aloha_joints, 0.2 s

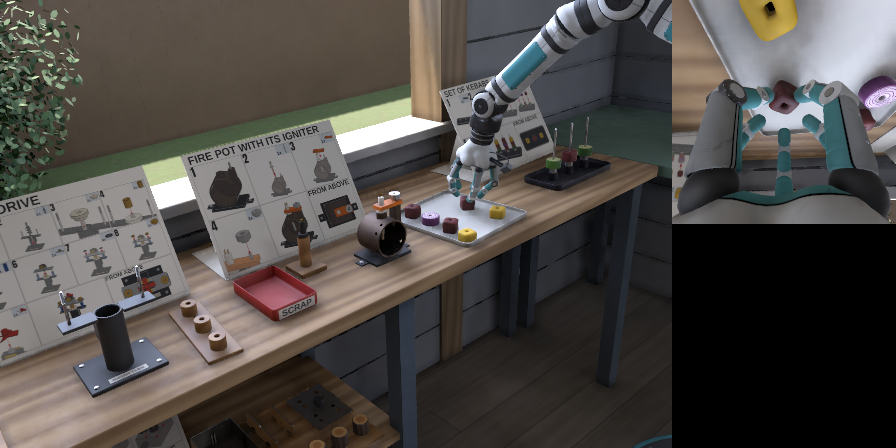R joints 11 54 81 0 32 -30, 734 -129 56, 24 -4 -97, 92 33 21, 50, tips 0 -33 147, 31 -10 147, 20 26 146, -19 27 147, -32 -10 147. Torso joints 731. Base. Camera 47 1325 665, 57 -72 -40, -80 -59 -7
[0.191, 0.935, 1.408, 0.003, 0.552, -0.520, 0.32, 0.000, -0.033, 0.147, 0.031, -0.010, 0.147, 0.020, 0.026, 0.146, -0.019, 0.027, 0.147, -0.032, -0.010, 0.147, 0.731, 0.000, 0.000, 0.000]

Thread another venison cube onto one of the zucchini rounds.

[0.190, 0.968, 1.400, 0.003, 0.528, -0.519, 0.32, 0.000, -0.033, 0.147, 0.031, -0.010, 0.147, 0.020, 0.026, 0.146, -0.019, 0.027, 0.147, -0.031, -0.010, 0.147, 0.731, 0.000, 0.000, 0.000]
